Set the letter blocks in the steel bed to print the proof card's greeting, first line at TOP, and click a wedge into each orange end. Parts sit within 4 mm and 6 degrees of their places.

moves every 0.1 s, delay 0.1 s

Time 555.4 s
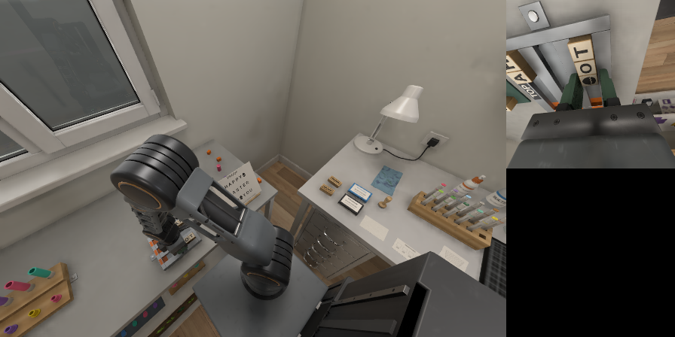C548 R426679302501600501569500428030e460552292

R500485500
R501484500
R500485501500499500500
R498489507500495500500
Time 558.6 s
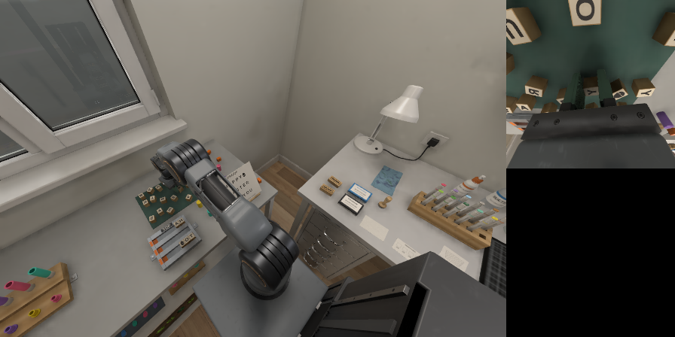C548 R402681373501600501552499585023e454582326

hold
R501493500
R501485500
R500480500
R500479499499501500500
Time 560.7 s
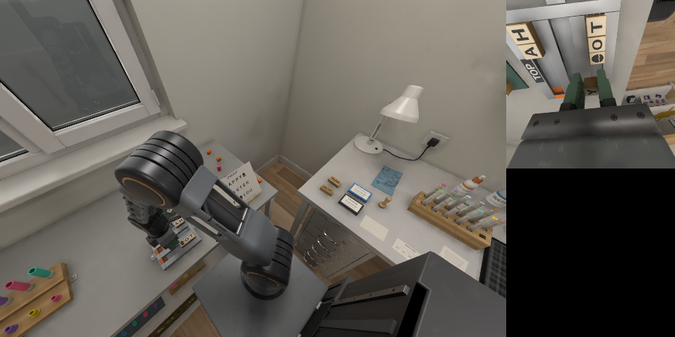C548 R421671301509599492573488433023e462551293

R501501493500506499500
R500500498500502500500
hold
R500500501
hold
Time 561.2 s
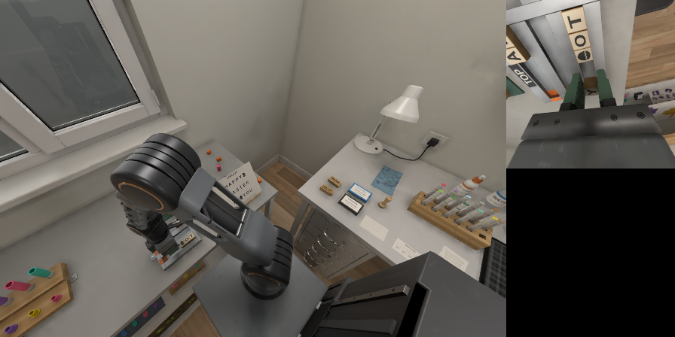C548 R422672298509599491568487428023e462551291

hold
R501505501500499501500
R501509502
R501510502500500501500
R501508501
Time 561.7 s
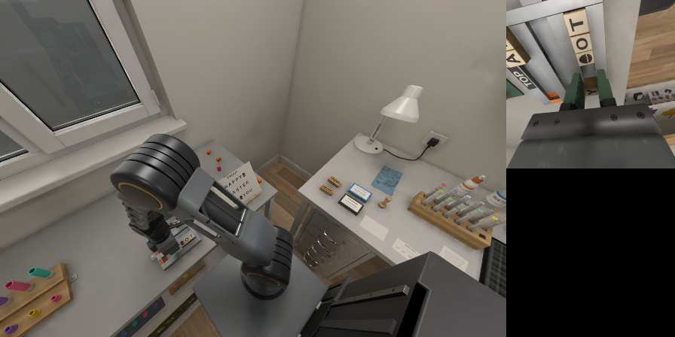C548 R422674299508599491569488428023e461552292

R501505501
R500504501
R499503501
R499502501501500501500
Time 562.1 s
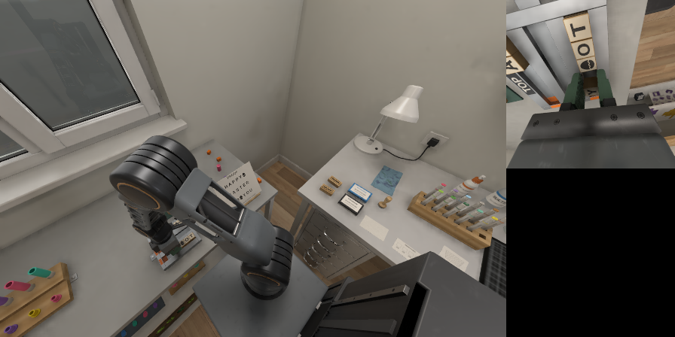C548 R422677300508599491569488428023e459553292

R499503501503500503500
R500504500505500505500
R500505500506500506500
R500504500505500505500
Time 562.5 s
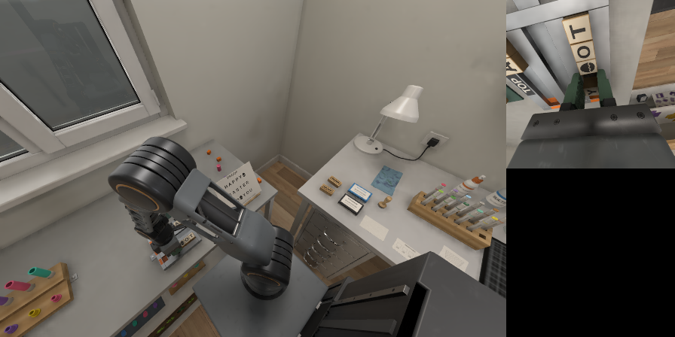C548 R422678300504600495569494428023e459553292

R500502500
hold
hold
R500500500500500500510
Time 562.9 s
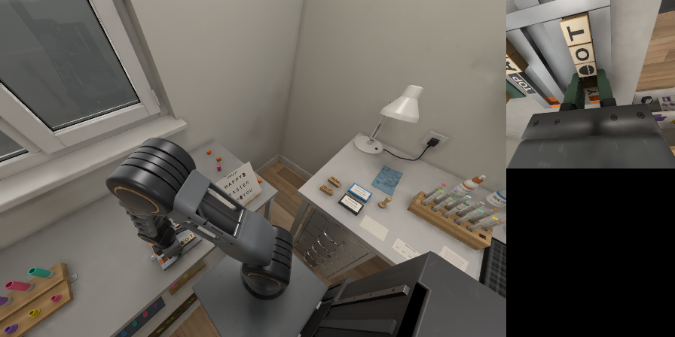C548 R422680299499600500569500428023e459553291

R500500500500500500507
hold
hold
hold
hold
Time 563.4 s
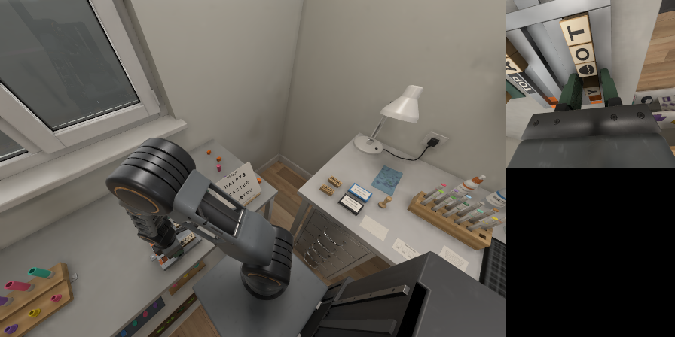C548 R422680299499600500569500428030e459553291

hold
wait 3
R500492500
R500485500
R500483500
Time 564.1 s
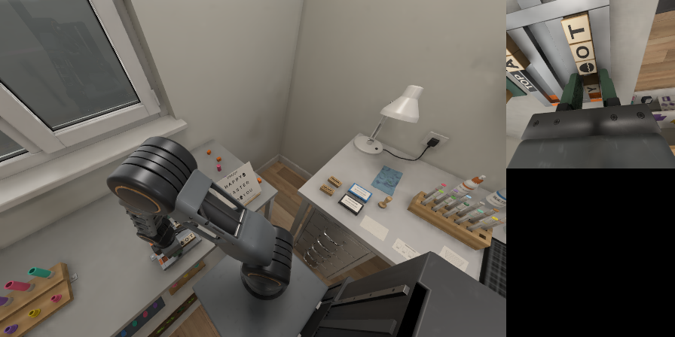C548 R422677299499600500569500428030e460552290

R500485501500499500500
R497489507500496500500
R494493515500491500500
R489497528500484500500
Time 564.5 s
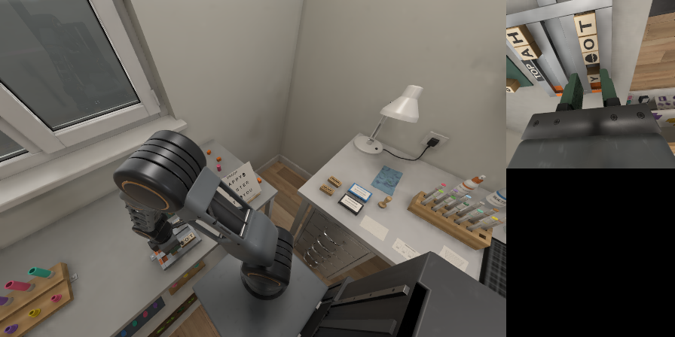C548 R421671302499600500572500431030e464549290

R485499538500478500500
R482500547500473500500
R480500553501470500500
R479500555501469500500
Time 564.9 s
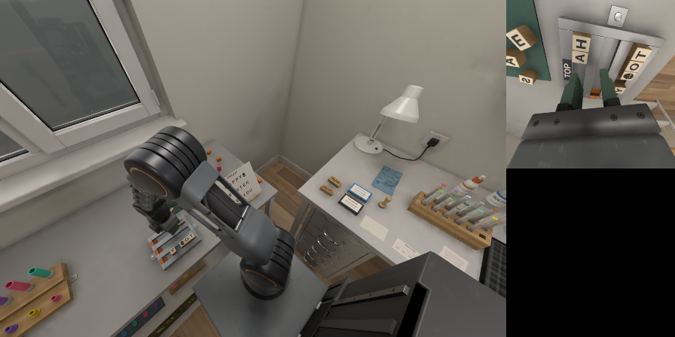C548 R414671320499600499592500461030e462552298

R479500555501468500500
R478500555501468500500
R478501555500468500500
R479502556500468500500
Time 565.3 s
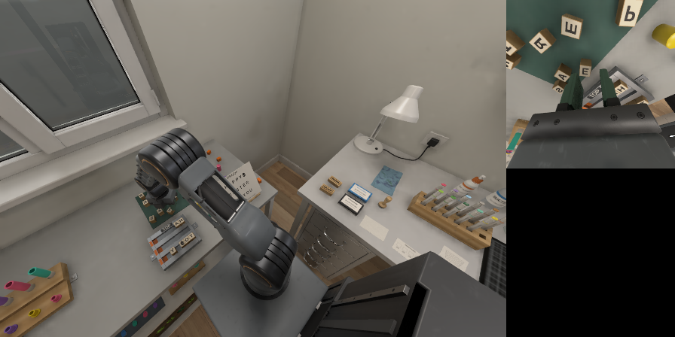C548 R404671344500600500600500509030e458561309

R479502556501468500500
R478504555501468500500
R478506553501469500500
R481507547501473501500
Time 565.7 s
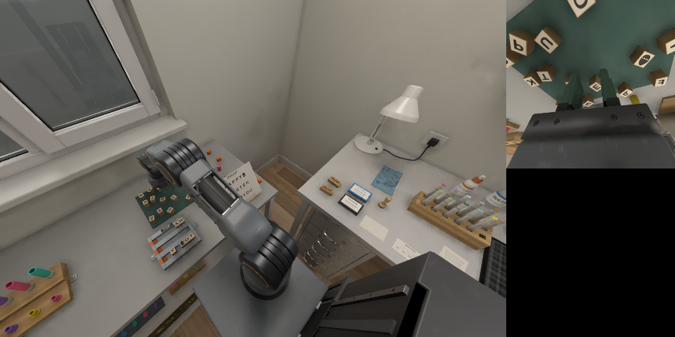C548 R395672369501600499584500555030e453578322

R484507538500478501500
R489506526500484500500
R493505514501491500500
R497502506501496501500
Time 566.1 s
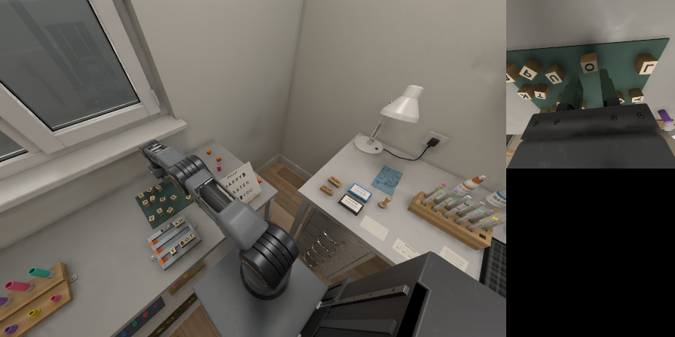C548 R389675383501600499564500577030e450600330

hold
hold
hold
hold
R499504500
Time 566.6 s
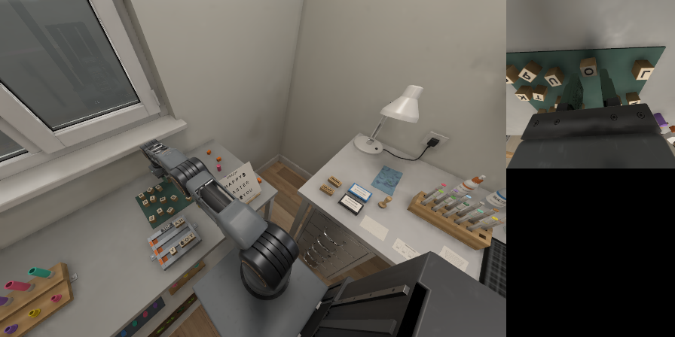C548 R389676384500600500562500578030e450603330

R499509500
R499511500
R500510500500500499489
R500506500
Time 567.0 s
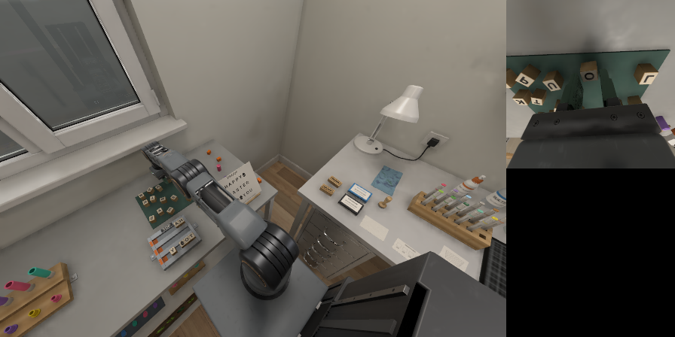C548 R388679384500600500562500578030e450606330

R500504500
hold
hold
hold
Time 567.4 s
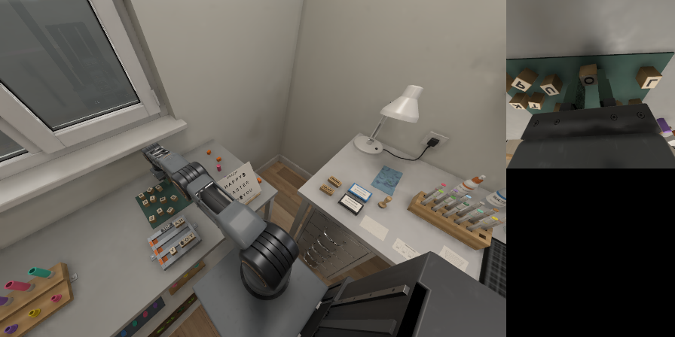C548 R388680385501600500562499578023e449608331

hold
R500493500
R500485500
R500479500
R500478498500501500500
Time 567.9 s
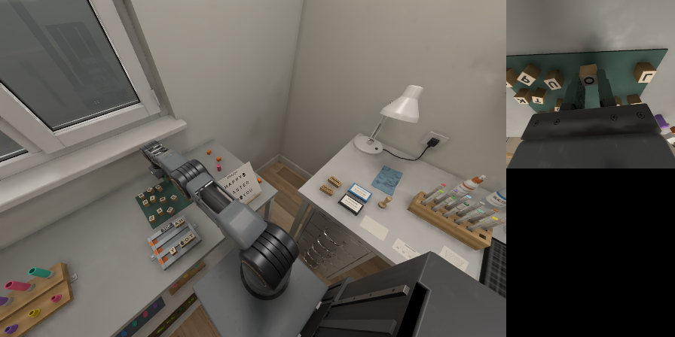C548 R388676385501600500562499578023e449605330

R502481492500504500500
R505486483499509500500
R508491470499516499500
R511494458499522498500
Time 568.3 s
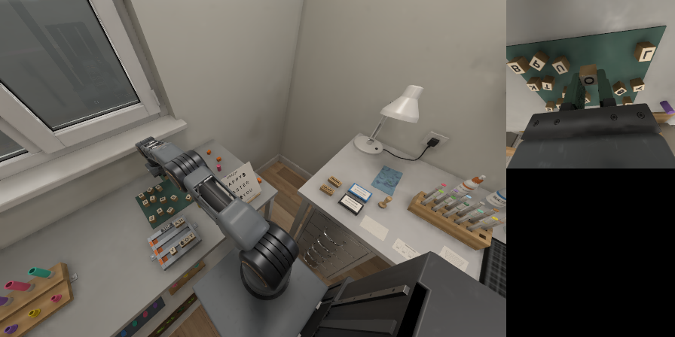C548 R390669379501600500570500571023e450594328

R514496448499527498500
R515499442499530498500
R516500439498531498500
R517500439498532497500
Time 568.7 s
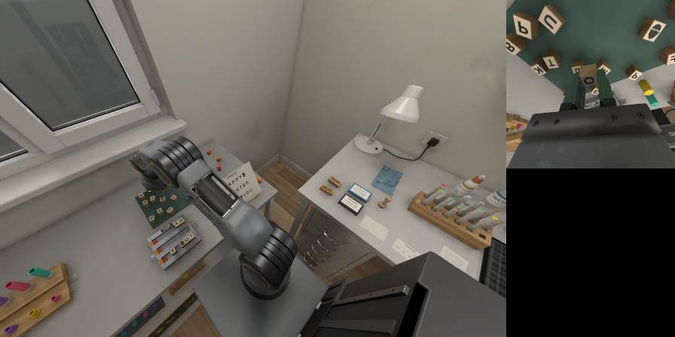C548 R396667356503600498593498536023e453573318

R517500440499532497500
R516500439499532497500
R516501439499532496500
R516502439499532496500
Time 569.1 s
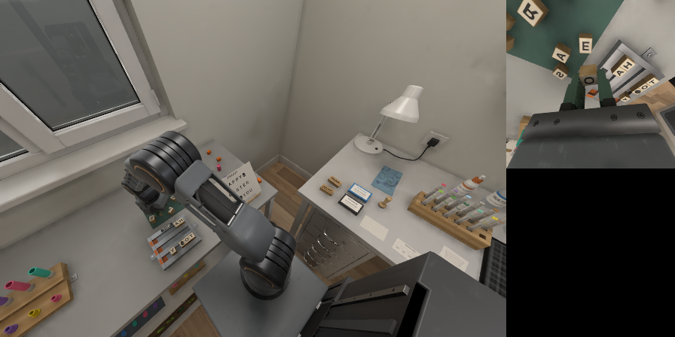C548 R403667329505600495599495488023e456560305

R516504439499532496500
R516506441499531496500
R514508449500527497500
R511508459500521497500
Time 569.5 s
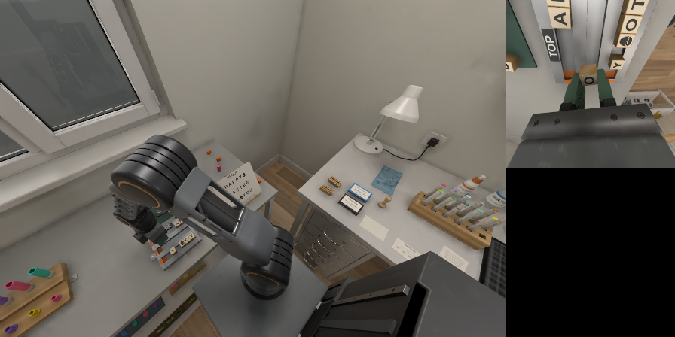C548 R410669303507599492582490444023e459554293

R507506471499515498500
R504504483500509499500
R502501492500504499500
hold
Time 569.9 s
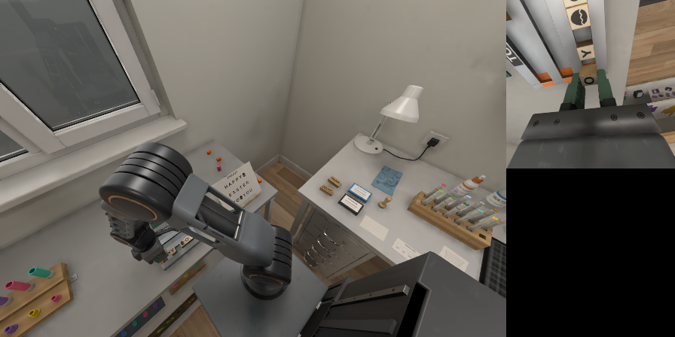C548 R413671291508599491569488428023e459553287

R500500500
hold
R500501501
R501506501
R502510502
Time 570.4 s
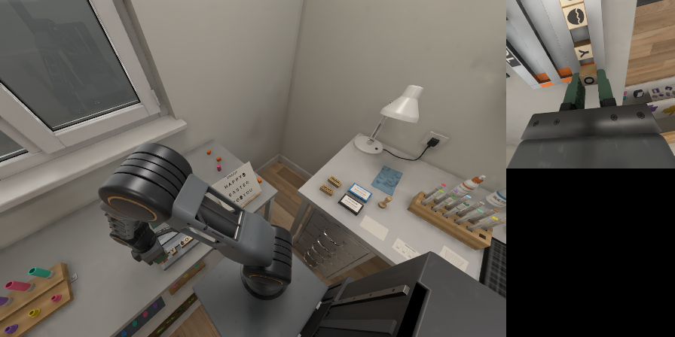C548 R414671291508599491569488428023e458553287

R503510502
R502508502499500501500
R500506501
R499504501
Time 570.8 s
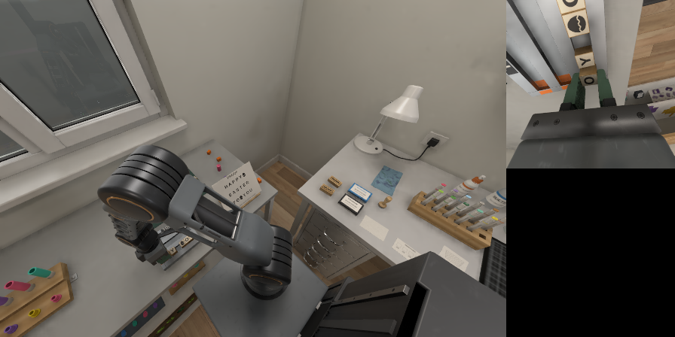C548 R414676292508599490569488428023e456555288

R499502501501500500500
R499502501502500501500
R500503501503500503500
R501505501505500505500
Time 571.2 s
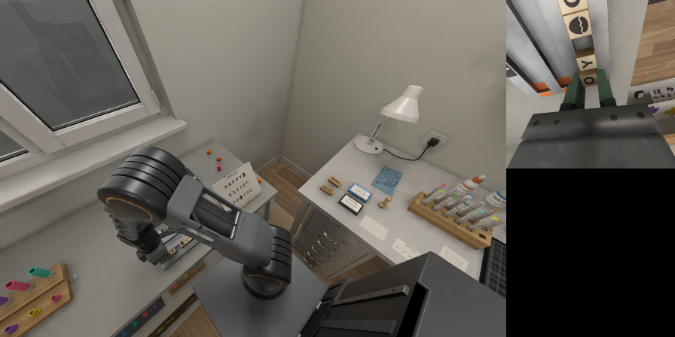C548 R414677292507599491569489428023e455555288

R501505501505500505500
R502504501505500504500
R503502503
R505501504
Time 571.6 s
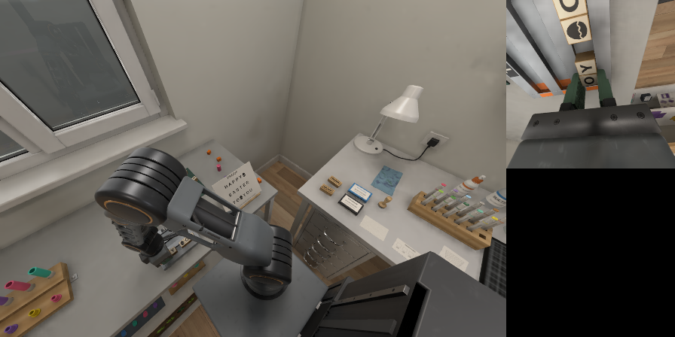C548 R415679292500600499569499428023e456555287

R506500505
R506500506
R506500505
R505500505
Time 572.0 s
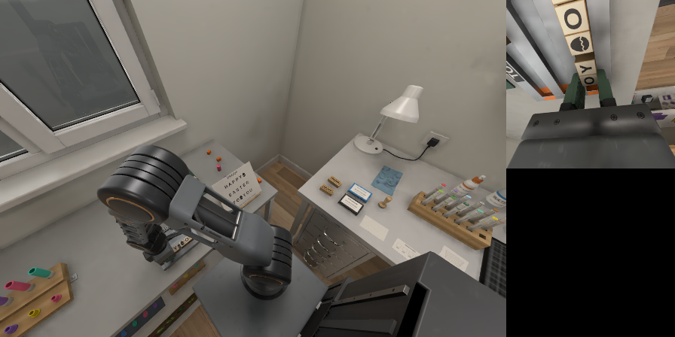C548 R417679295500600499569500428023e457554288

R503500503
hold
hold
R500500500500500501510
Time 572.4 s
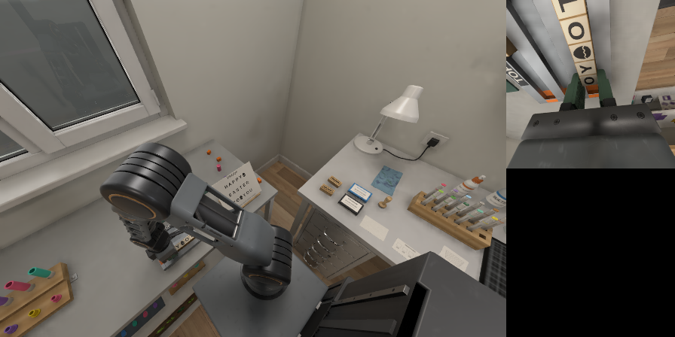C548 R419679296500600499569500428023e458554289

R500500500500500501507
hold
hold
hold
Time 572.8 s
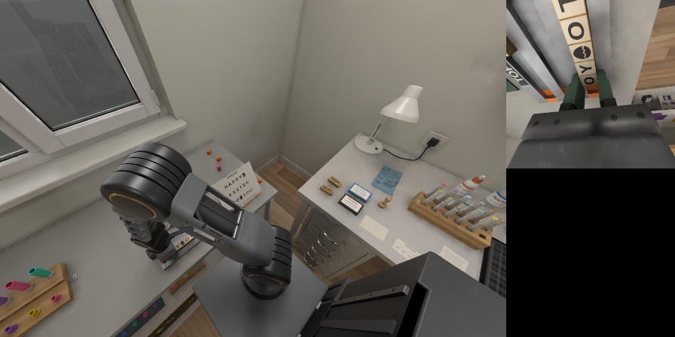C548 R419679296499600499569500428028e458554289

hold
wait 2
R500493500
R500486501500499500500
R501484505500495500500
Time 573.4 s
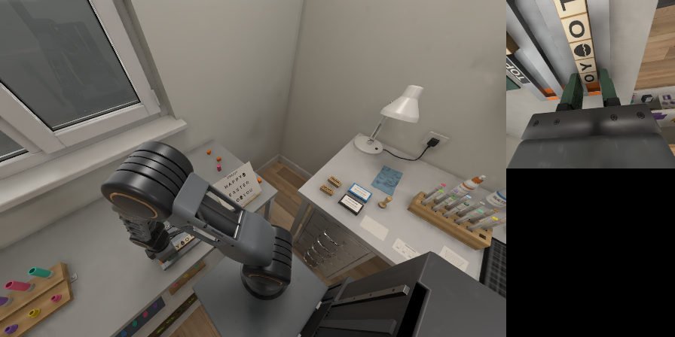C548 R419677296499600499569500428030e459553288

R501486511500489500500
R501489520500480500500
R502493528500472500500
R502497535500465500500
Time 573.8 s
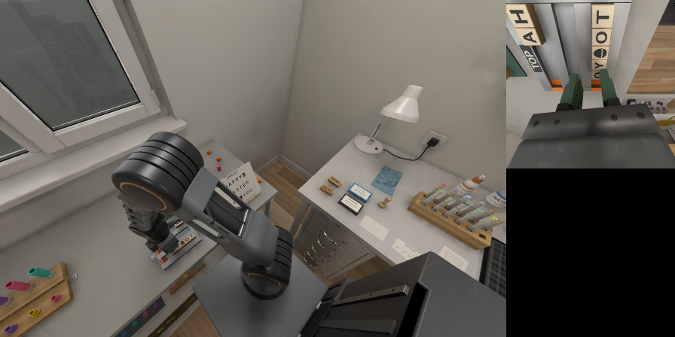C548 R419671303499600499584500446030e463550290

R503499539501461500500
R503500540501460500500
R503501540501459500500
R502500540501458500500
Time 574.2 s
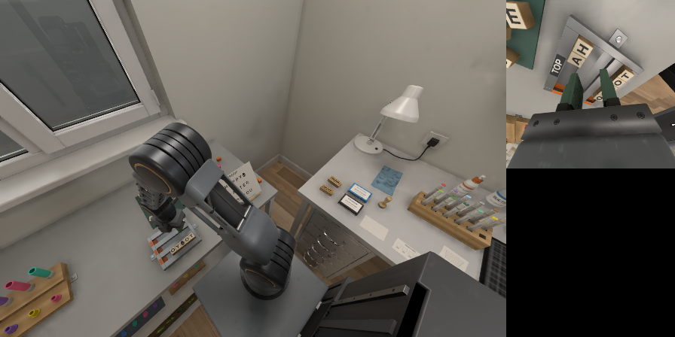C548 R420671320500600499600500502030e464551298

R502500540501459500500
R503501540501459500500
R503502540501459500500
R503504540501459499500
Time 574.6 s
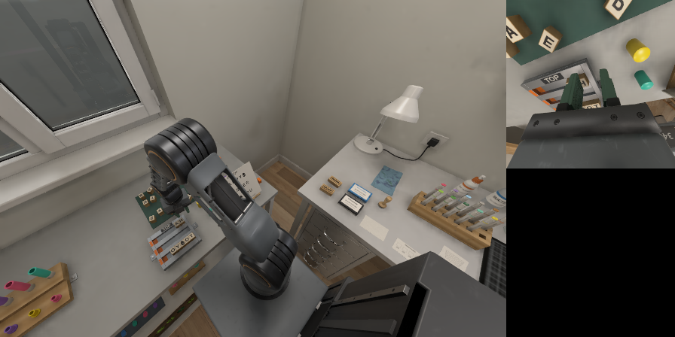C548 R421671338500600500579500561030e465554307

R503506539501460499500
R502507534500465500500
R501507527500471500500
R501505518501480500500
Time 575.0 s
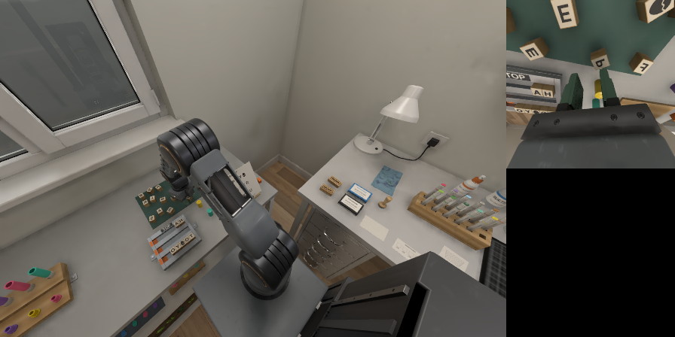C548 R422674354500600500534500594030e464560316

R501503511501489500500
R500501505500495500500
R500501501
hold
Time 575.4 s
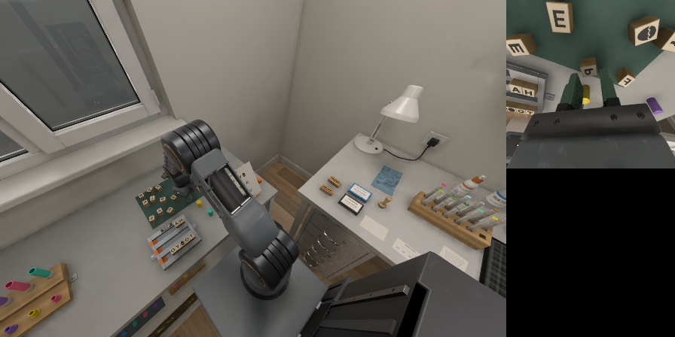C548 R422675358501600500519500598030e464562319

hold
R500504500
R500508500500499501500
R500510500
R500510500500500500489
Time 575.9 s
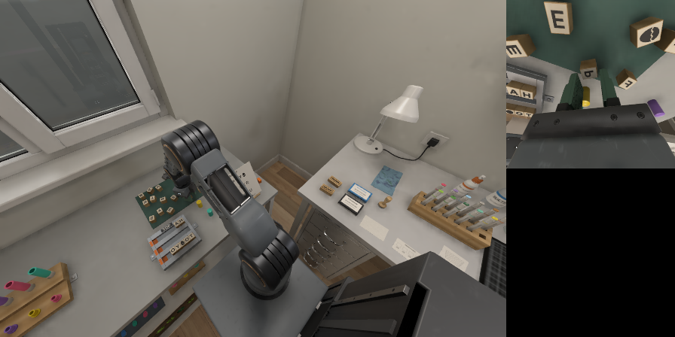C548 R422677358500600500519500598030e464563320

R500507500
R500503500
hold
hold
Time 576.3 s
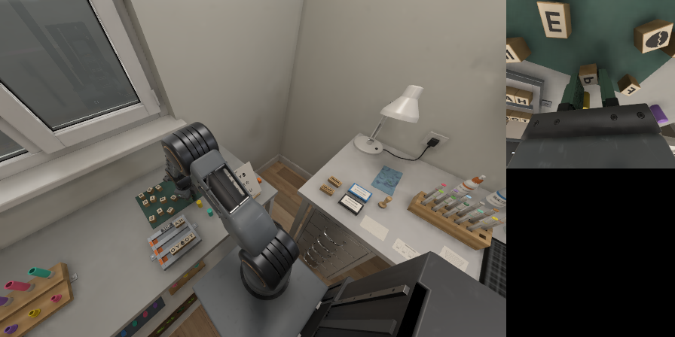C548 R422680358500600500519500598024e463565321

hold
hold
R500493500
R500485500
R500479500
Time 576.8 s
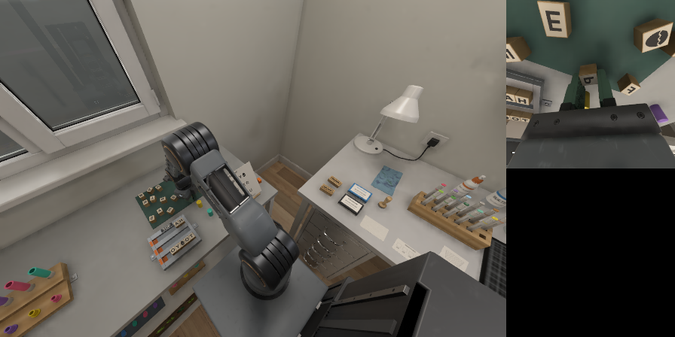C548 R423679358500600500519500598023e463564320

R500478499500501500500
R499481496500505500500
R498486493499511499500
R495492488499520499500
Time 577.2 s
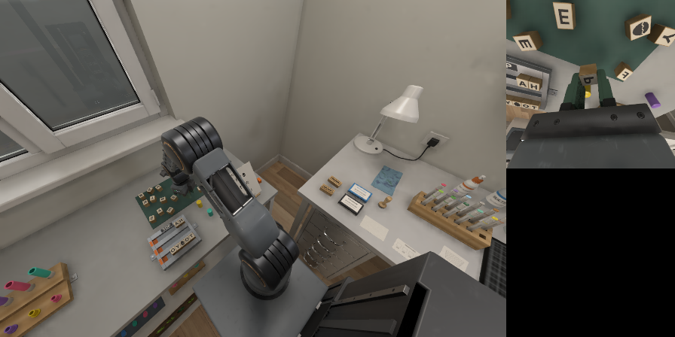C548 R422670357500600500522500598023e466559317

R493495482499528499500
R493498478499535498500
R492499476499539498500
R492499475499540498500
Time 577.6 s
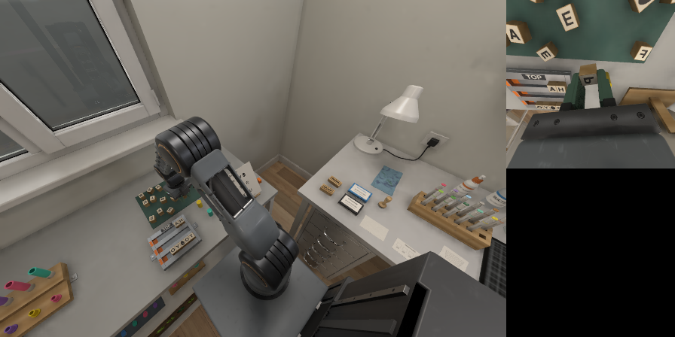C548 R420668350502600499559500581023e465557313

R492499474499541497500
R492500474500541497500
R491500474500541497500
R492500474500541497500
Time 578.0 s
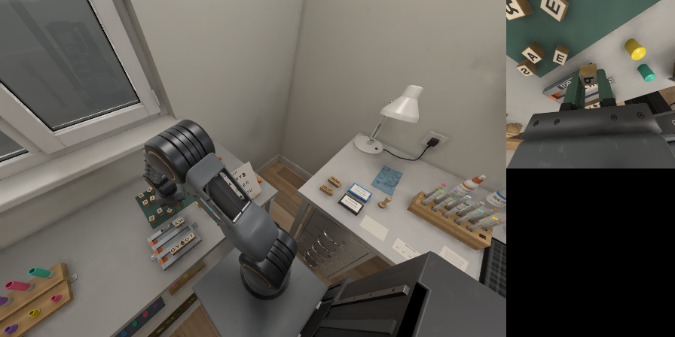C548 R416667338504600496595497531023e463556308

R492502475500541496500
R492504475501541496500
R491506475501540496500
R493507478501534496500
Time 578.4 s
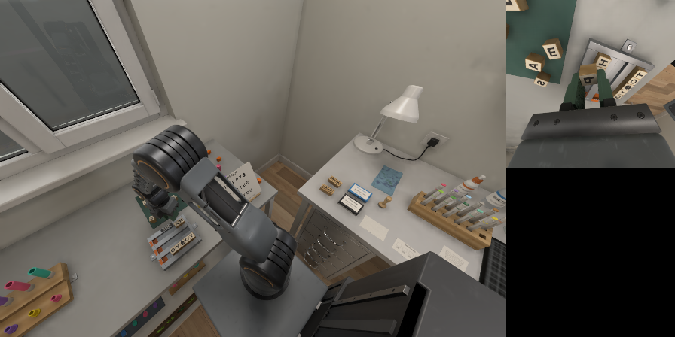C548 R413668327507600494595491468023e460556303

R494507483501528497500
R496506488500520498500
R498504493500511499500
R499501497500505499500
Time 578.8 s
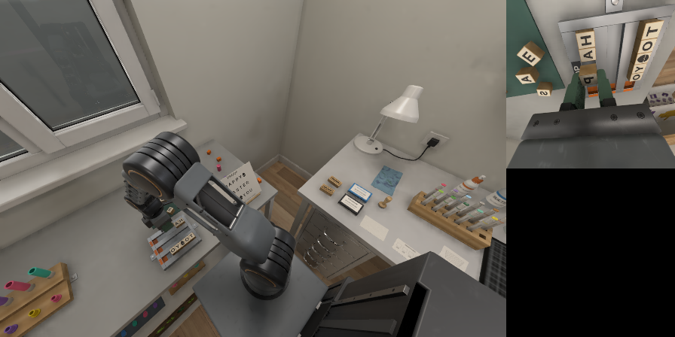C548 R410671319509599492572488432023e457558301

R500500499
hold
hold
R501505501500500501500
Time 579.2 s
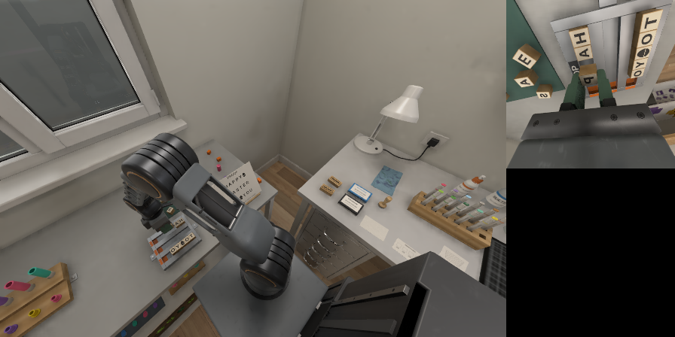C548 R410672318509599491569487428023e457558300

R501511501
R501511502
R501508502
R501505501500500501500
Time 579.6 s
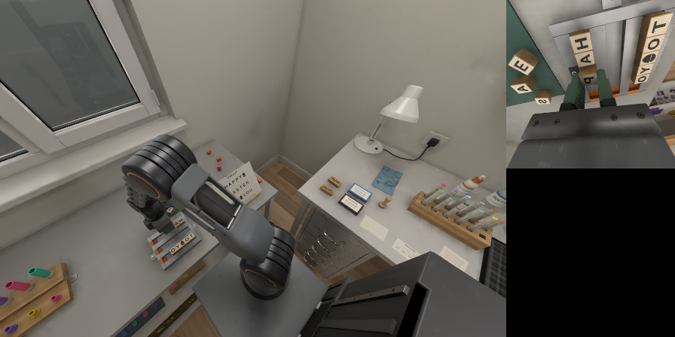C548 R410676319508599491569488428023e455560301

R500504501
R499503501
R499502501501500501500
R500503501503500503500
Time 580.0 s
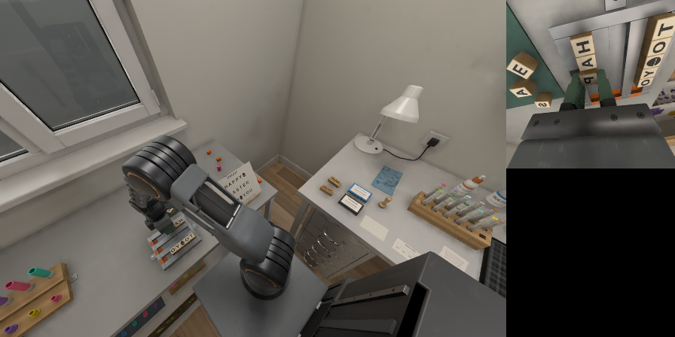C548 R410677319508599491569489428023e455561302

R500504500505500504500
R500504500505500505500
R501504500505500505500
hold
